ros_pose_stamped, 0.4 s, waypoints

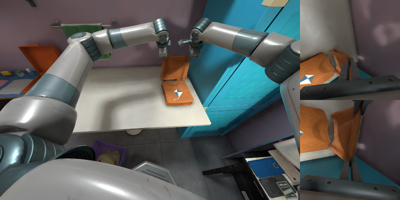R 874 -27 214, 60 3 -80, 77 26 59, 8. L 821 137 214, 62 -3 -79, 77 25 59, 7. Base. Head 18 50. Camera 131 24 569, 61 20 -77, 31 -95 0
right_pose: {position: {x: 0.8743, y: -0.0269, z: 0.2135}, orientation: {x: 0.575, y: 0.754, z: 0.204, w: 0.244}}
right_gripper: {position: 0.0078}
left_pose: {position: {x: 0.8207, y: 0.1372, z: 0.2139}, orientation: {x: 0.581, y: 0.745, z: 0.188, w: 0.267}}
left_gripper: {position: 0.0073}
base: {forward: 0.0000, left: 0.0000, turn_left: 0.000}
head: {pan: 0.312, tilt: 0.874}

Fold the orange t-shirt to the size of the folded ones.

right_pose: {position: {x: 0.8876, y: -0.0301, z: 0.2109}, orientation: {x: 0.600, y: 0.727, z: 0.186, w: 0.276}}
right_gripper: {position: 0.0063}
left_pose: {position: {x: 0.8434, y: 0.1377, z: 0.2122}, orientation: {x: 0.605, y: 0.719, z: 0.171, w: 0.295}}
left_gripper: {position: 0.0055}
